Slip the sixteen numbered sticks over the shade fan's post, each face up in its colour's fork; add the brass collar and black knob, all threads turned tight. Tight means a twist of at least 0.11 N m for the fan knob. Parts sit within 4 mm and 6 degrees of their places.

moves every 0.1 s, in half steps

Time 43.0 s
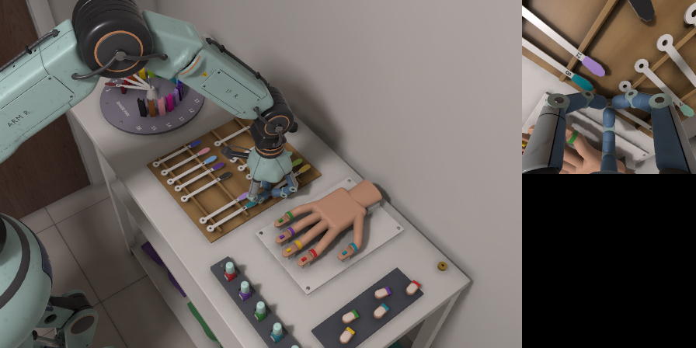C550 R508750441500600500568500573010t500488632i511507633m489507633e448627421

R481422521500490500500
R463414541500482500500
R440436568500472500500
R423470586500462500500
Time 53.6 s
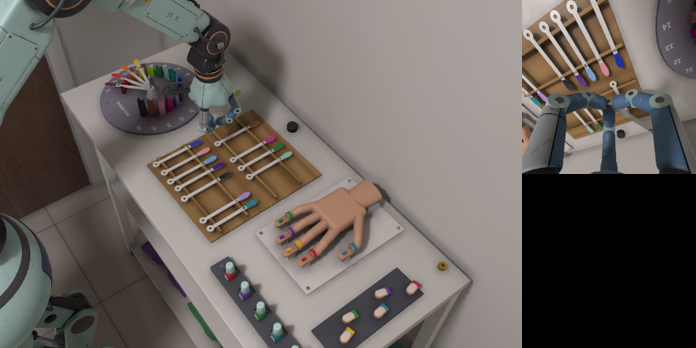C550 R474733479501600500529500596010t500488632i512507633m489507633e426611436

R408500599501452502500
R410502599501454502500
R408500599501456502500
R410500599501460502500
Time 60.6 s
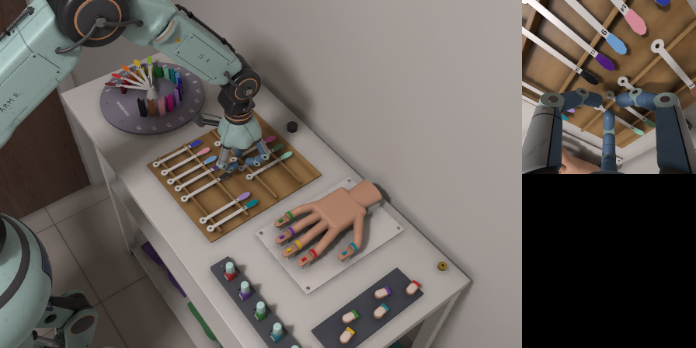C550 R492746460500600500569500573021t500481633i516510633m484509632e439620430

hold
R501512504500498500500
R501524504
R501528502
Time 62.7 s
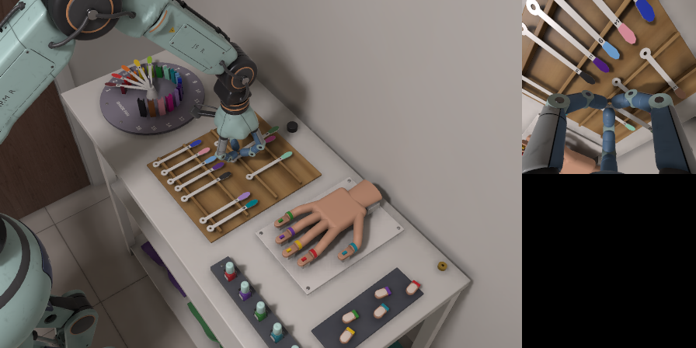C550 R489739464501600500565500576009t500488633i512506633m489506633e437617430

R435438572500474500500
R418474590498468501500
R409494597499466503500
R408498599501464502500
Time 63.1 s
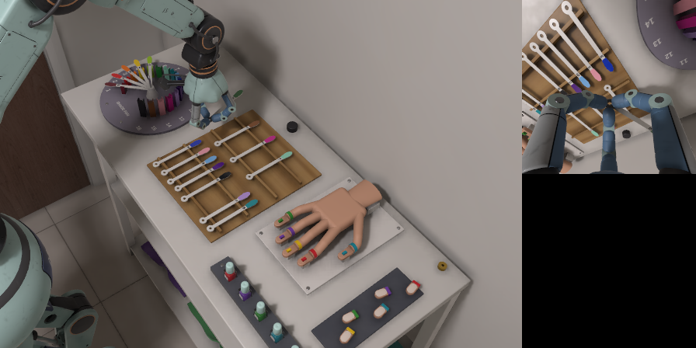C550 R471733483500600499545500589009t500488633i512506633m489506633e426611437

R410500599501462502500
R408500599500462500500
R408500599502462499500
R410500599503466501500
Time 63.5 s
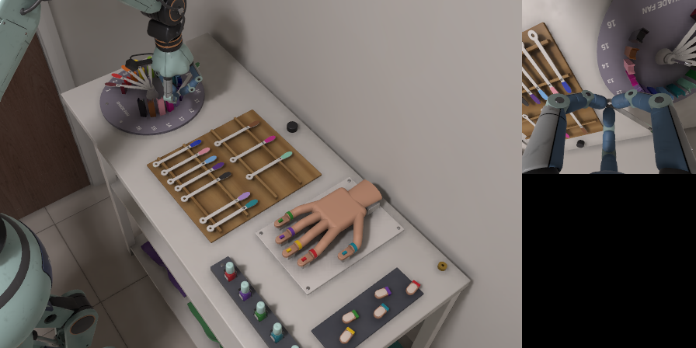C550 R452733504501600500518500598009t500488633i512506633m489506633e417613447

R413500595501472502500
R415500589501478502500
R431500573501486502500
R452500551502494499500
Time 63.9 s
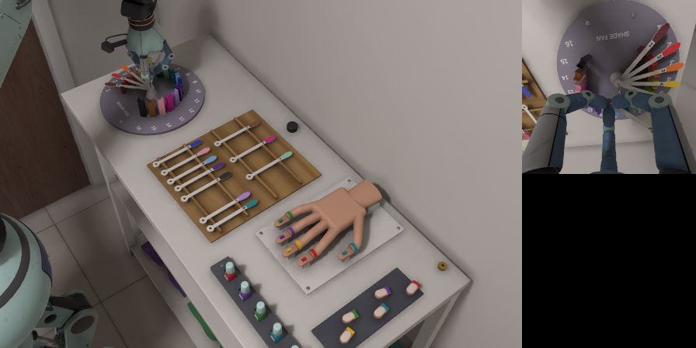C550 R435733521500600499505501600009t500488633i512506633m489506633e409617457

R475502527
R492500509
R502500499501500502500
hold
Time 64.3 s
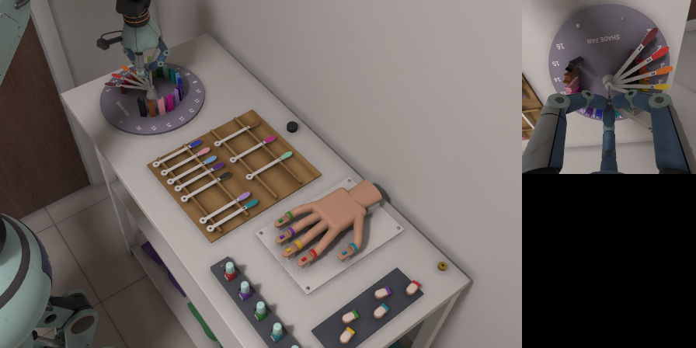C550 R433733523500600500504500600009t500488633i512506633m489506633e407618458

hold
hold
R500504500
R501510502
R501512502502498499500
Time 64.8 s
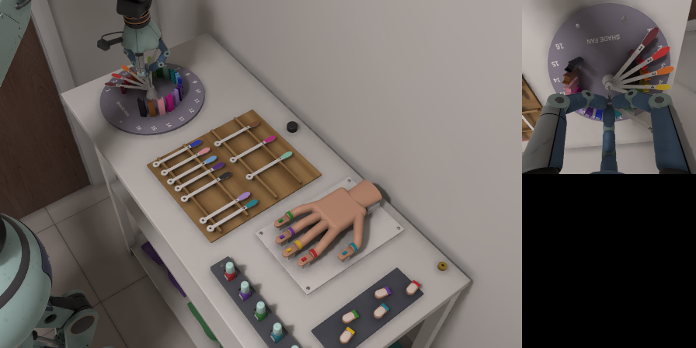C550 R434734523500600500504500600009t500488633i512506633m489506633e408619459

R502512499
R501510497500500500500
R500510500
R499512503m505497497
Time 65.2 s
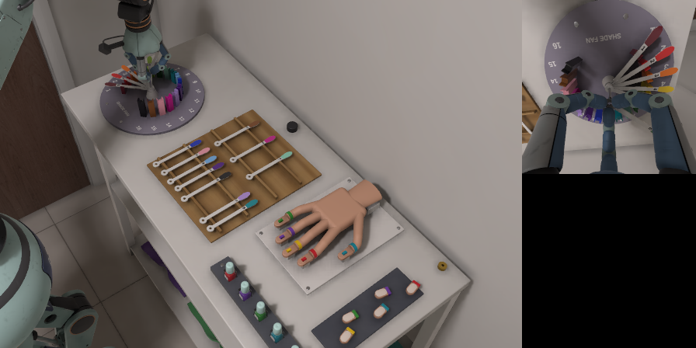C550 R434736523500600500504500600009t500488633i512506633m489506633e408620459

R500512500
R500510500
R500510500
R500512500
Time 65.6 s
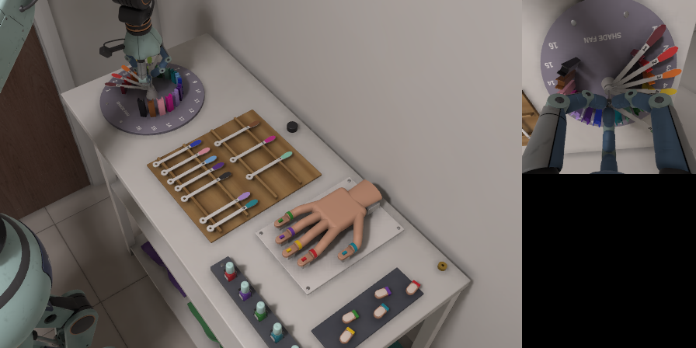C550 R434739523500600501504499600009t500488633i512506633m489506633e408621460

R500512500
R500500500
hold
R500494500
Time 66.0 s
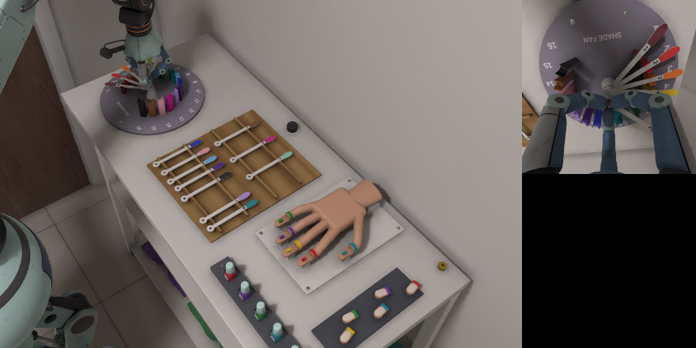C550 R434739523500600501504499600009t500488633i512506633m489506633e408621460

hold
hold
hold
R500508500
R500514500502500499500
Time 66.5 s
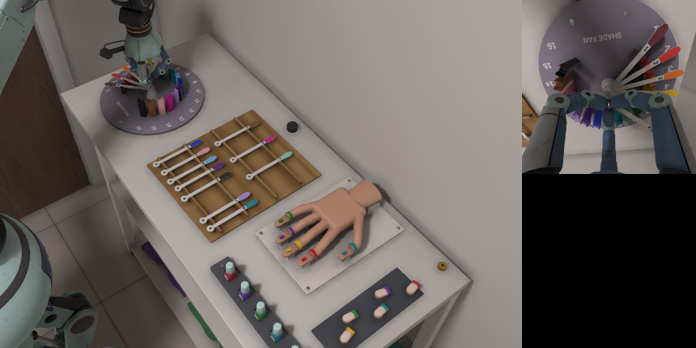C550 R434740523500600501504499600009t500488633i512506633m489506633e408622460

R500518500504500501500
R500518500504500501500
R500518500t500502499i496497497m505498496
R500518500
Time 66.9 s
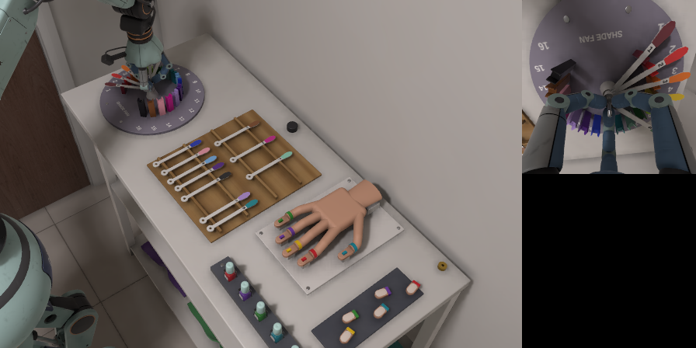C550 R434744524500600503504497600009t500488633i512506633m489506633e409623461

R500516500
R500516500
R500510500
hold
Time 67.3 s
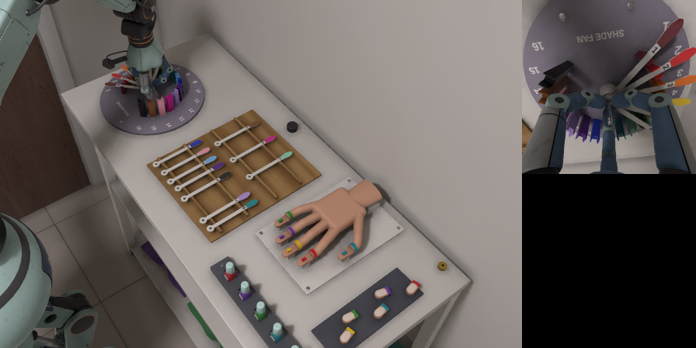C550 R434746523500600503504497600010t500487633i512506633m489506633e410625462

hold
R500500500i496498498m503498498
R500498500t500501499i499499499m501499499
Rt500499500i501501500m499501500
R500492500t500496500i503502500m497502500
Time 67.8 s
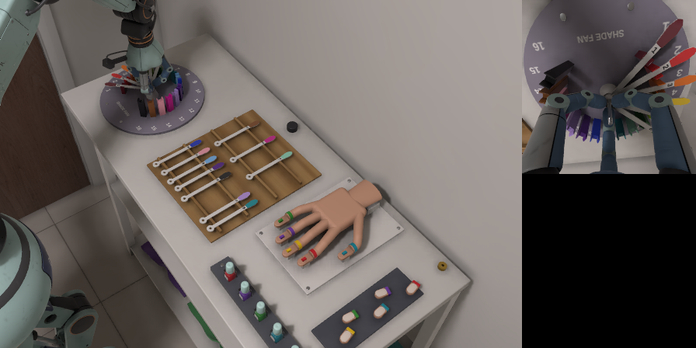C550 R434746523500600503504497600010t500487633i512506633m489506633e410625462

R500474500t500494500i505503500m495503500
R504454494
R523438474500504500500i502502500
R547436449500508500500
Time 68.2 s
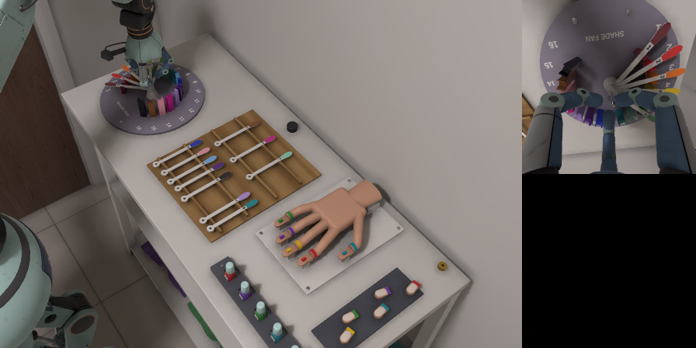C550 R436737521500600503505497600021t500482633i517509633m484509633e409619458

R568464423498516501500
R582494408498524501500
R589508404498532501500
R588508402498536501500
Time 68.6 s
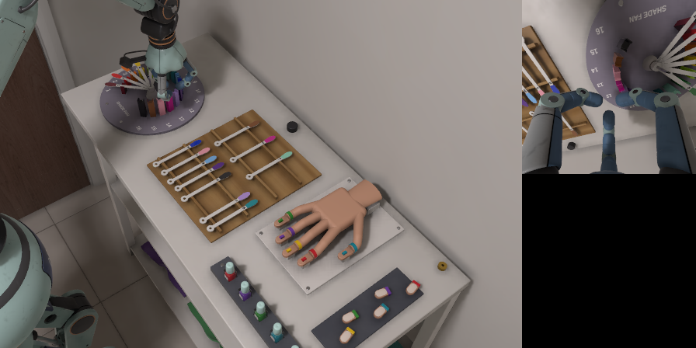C550 R452733503500600503522497598021t500481633i517509633m484509633e416612447

R586508403498536501500
R588508402498538501500
R589510400498540501500
R588508402498538501500
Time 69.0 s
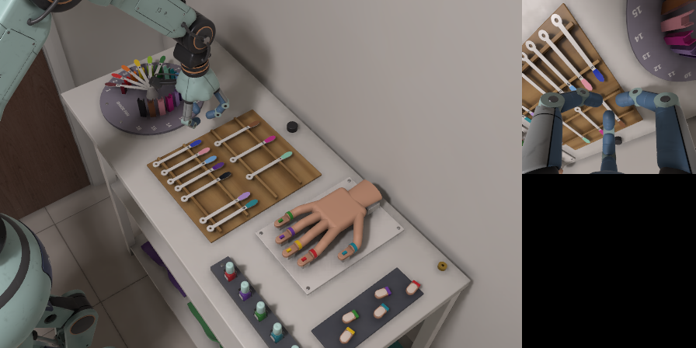C550 R471735482500600502548498587021t500481633i517509633m484509633e426612437

R587508405497534499500
R587510405496530499500
R582518408498522501500
R576530416497514499500
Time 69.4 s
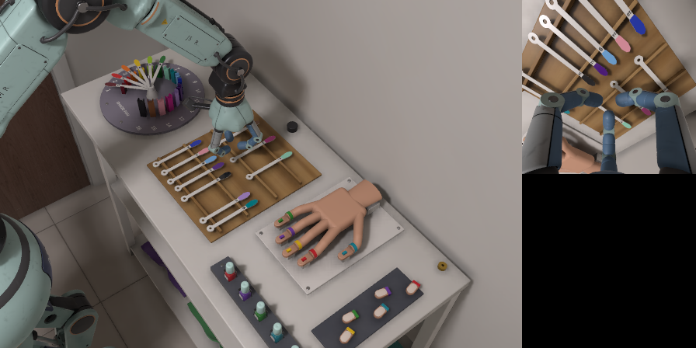C550 R490738461499600501566500575021t500481633i517509633m484509633e435615429

R551542443499508498500
R522548476
R504532494
R500512500
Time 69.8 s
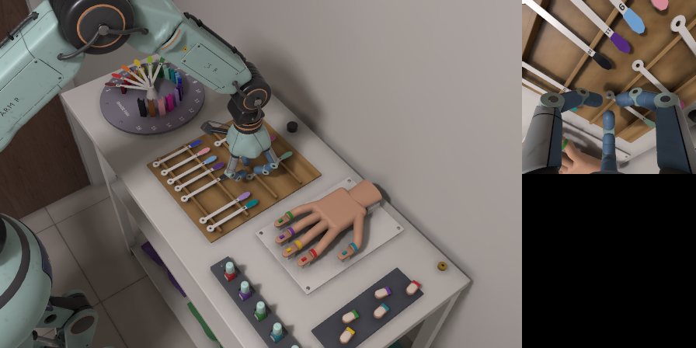C550 R497746453500600501569500572021t500481633i517509633m484509633e442621427

hold
hold
R501510502500498500500
R501522504
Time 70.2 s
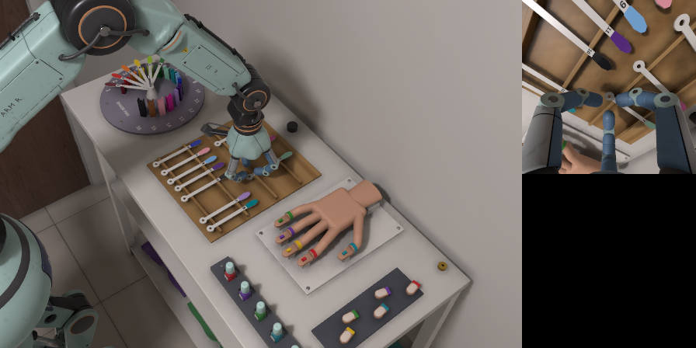C550 R497748454500600501568500573021t500481633i517509633m484509633e442621427

R501528504
R501524502
R501514502
hold
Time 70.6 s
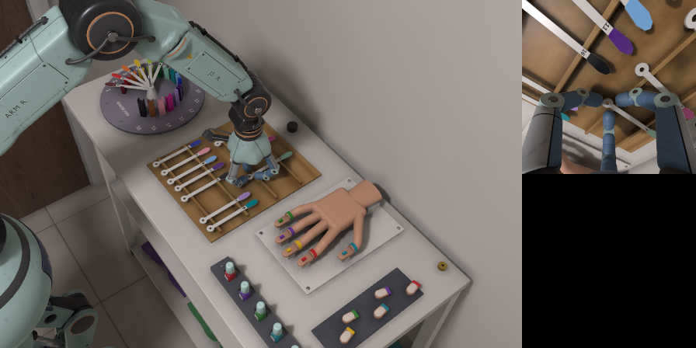C550 R497752454500600501568500573021t500481633i517509633m484509633e444625428

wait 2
Rt500506500i495497500m504498500
hold
Rt500506500i495497500m504498500
Rt500505500i495497500m505497500
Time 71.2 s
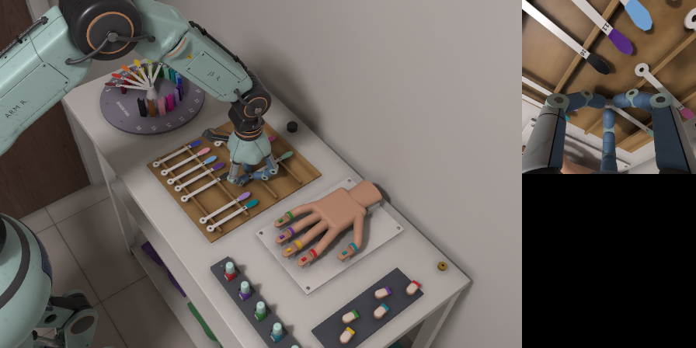C550 R497752454500600501568500573012t500487633i512507633m487507633e444625428

Rt500505500i495497500
Rt500500499i499499499m501500499
R500502500t500502497i496498497m504498497
Rt500503496i495498495m504498496
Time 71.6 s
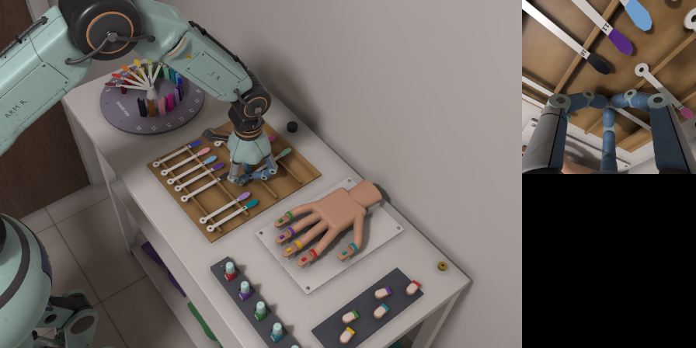C550 R497752454500600501568500573009t500488633i511506634m488507633e444625428

R500488500i495498496
R500462500
R490436509500498500500t500503498
R473416528498494501500
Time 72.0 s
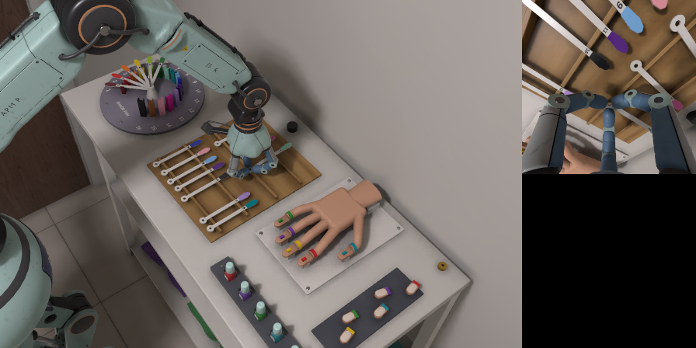C550 R496744455500600501568500573009t500488633i511506633m488507633e441620427

R453422551498490501500
R432452575500488500500
R418482590500486500500
R415496593501484502500
